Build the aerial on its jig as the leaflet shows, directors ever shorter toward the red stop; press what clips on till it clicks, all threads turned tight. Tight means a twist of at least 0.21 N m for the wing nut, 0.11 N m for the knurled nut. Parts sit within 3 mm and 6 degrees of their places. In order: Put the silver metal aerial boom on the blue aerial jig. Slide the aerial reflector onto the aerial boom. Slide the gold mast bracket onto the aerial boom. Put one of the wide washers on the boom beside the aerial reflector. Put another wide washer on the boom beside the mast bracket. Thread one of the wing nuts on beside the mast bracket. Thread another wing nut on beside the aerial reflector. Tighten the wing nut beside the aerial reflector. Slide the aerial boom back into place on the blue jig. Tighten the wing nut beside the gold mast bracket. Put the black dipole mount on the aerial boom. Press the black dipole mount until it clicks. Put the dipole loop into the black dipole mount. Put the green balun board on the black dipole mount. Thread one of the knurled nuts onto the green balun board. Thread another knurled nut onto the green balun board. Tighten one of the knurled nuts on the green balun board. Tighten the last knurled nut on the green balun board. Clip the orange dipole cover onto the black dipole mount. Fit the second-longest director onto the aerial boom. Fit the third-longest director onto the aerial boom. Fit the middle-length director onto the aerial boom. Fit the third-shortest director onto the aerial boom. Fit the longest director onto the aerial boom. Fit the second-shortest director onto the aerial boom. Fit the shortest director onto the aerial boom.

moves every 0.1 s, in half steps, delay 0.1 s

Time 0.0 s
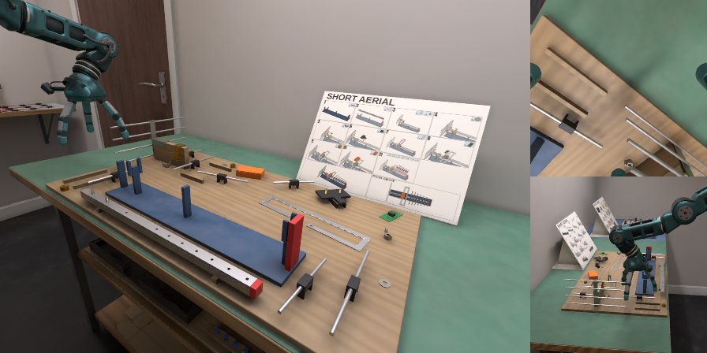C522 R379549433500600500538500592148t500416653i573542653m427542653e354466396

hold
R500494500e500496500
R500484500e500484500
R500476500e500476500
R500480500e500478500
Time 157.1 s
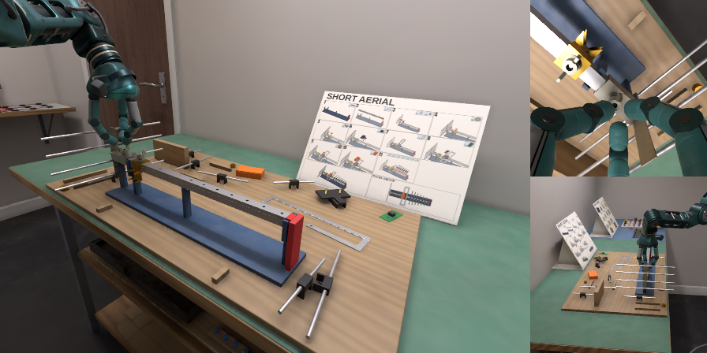C522 R418541396494600504402493519013t500486651i513508652m487507652e405483333

R513500506519388504500t500499501
R506500510517388497500
R501512509512416493500
R500528504507460496500
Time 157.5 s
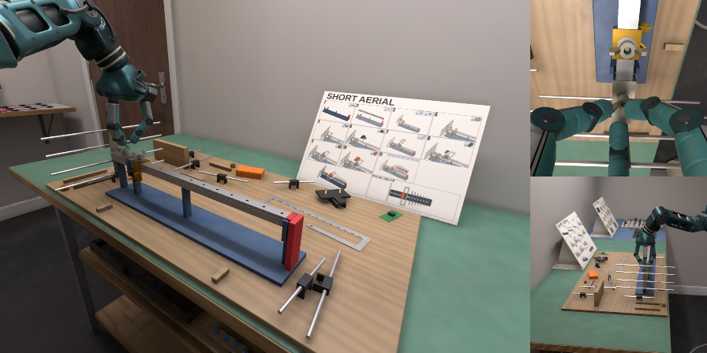C522 R421541398487599508418494444014t500485652i513508652m487508653e409494319

R499532498498518501500
R501518494493574507500
R501504494486608504500
R500500496481618496500
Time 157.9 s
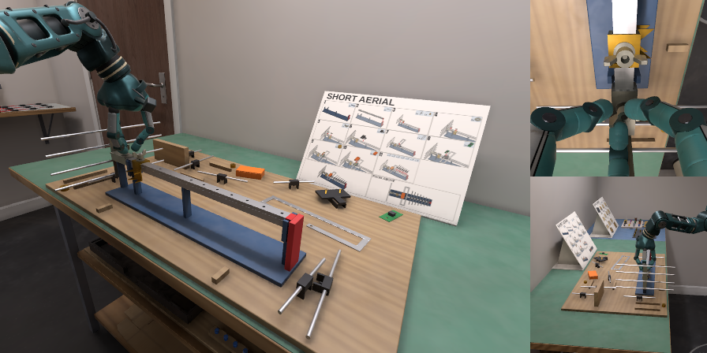C522 R421545397488599508404490475015t500485652i513508652m486508653e408492322

R496498498480616491500
R495498496484610489500m501499499
R495492496486588490500
R499476498491542494500m501499499
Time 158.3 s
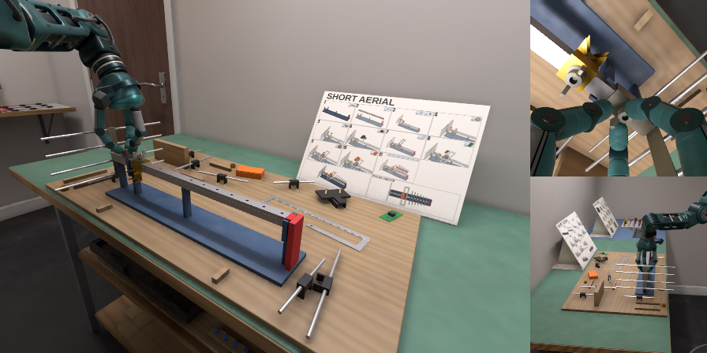C522 R420545396499600502412498548016t500485652i514508652m486508653e406478338

R499468503498492501500
R499476506506450506500m502499499
R496492505512424511500m501500500
R495498503519414516500
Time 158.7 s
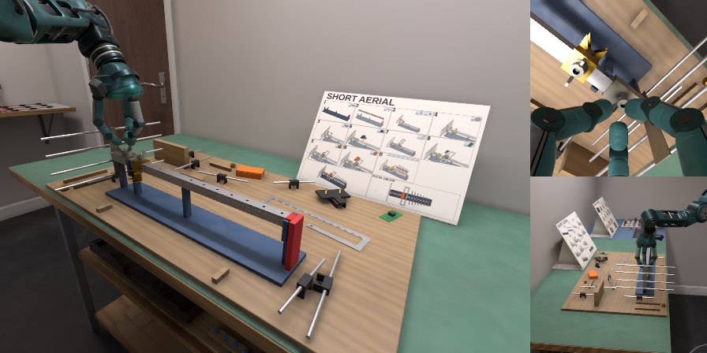C522 R420541397495600504403494524014t500485652i514508652m487507652e406483333

R497498502529414520500
R496498500535414518500
R493498497533414512500
R492498495524416497500
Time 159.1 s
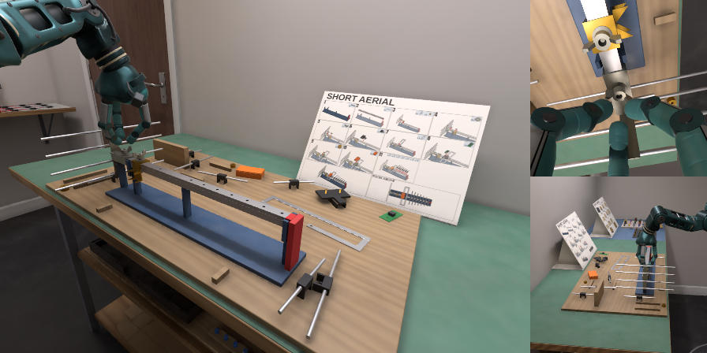C522 R418540398478596515407484468014t500485652i514508652m487507652e409493321

R495506496518430487500
R497524499510460489500
R500534500500500500500
R501522502492544514500
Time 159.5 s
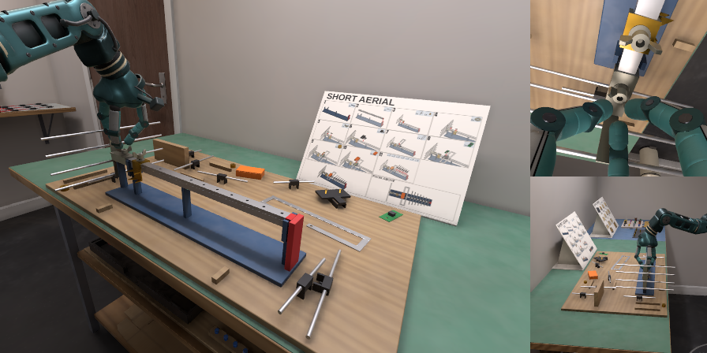C522 R417543397477596516426493433014t500485652i514508652m487507652e411498312

R503506505486574518500m499500500
R503500505475588506500
R501502506467588492500
R499500506467580481500
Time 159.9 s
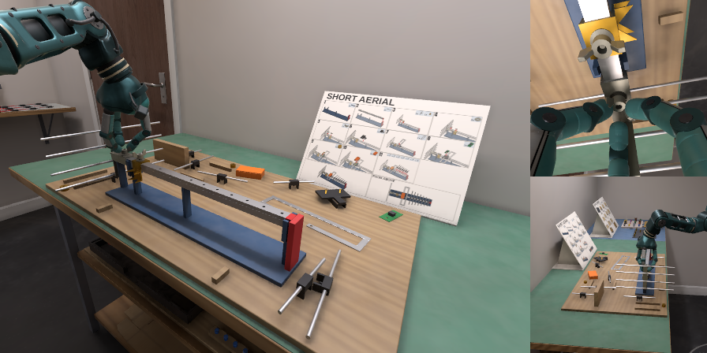C522 R418545398481597514402482488015t500485652i514508653m487508652e409492322

R499502506469574477500
R500500504477570482500
R502498503485568488500i498499500
R503496501491562494500
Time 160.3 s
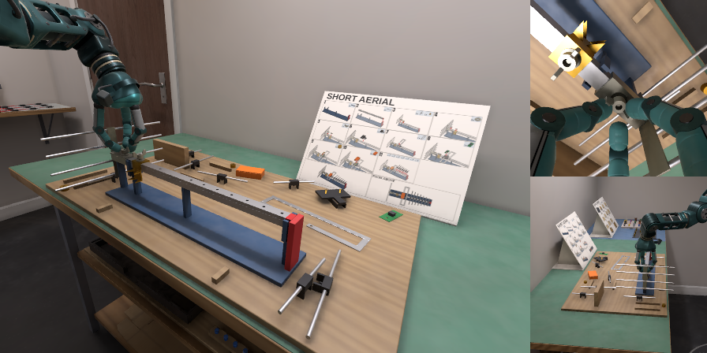C522 R419545399498600502408497540016t500484653i514508653m487508652e405477339

R502482499495534496500
R500472500499498498500
R497478495505466504500i497498498
R496488490510444508500i499499499
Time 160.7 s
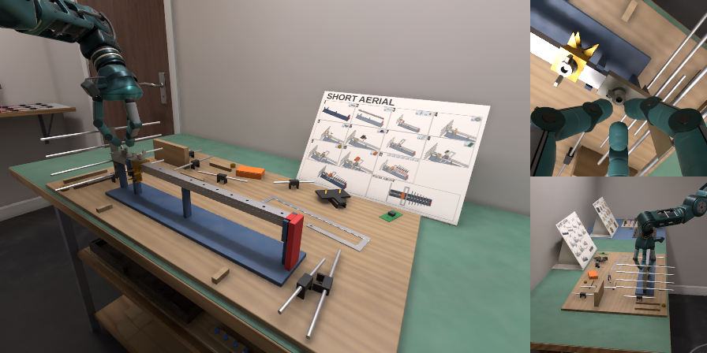C522 R418541399498600502410498544014t500485652i513507653m487508652e405476340

R499496487512434511500i501500500
R501500487515422512500
R505502485521404511500
R505502485520390502500
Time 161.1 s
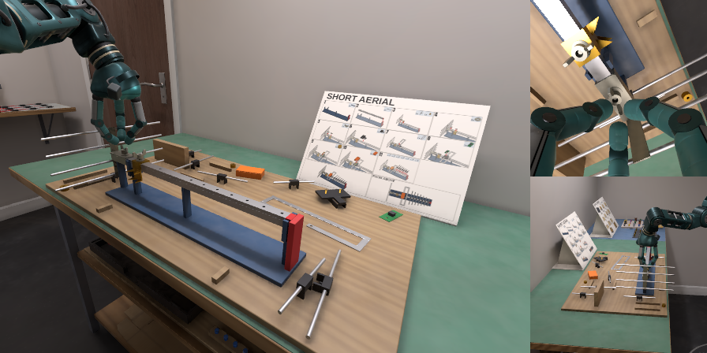C522 R418540397489599507401489498014t500485652i513507652m487508652e406487329

R506500487515386490500
R506510494510410486500
R505528497506454491500
R500532500500506500500
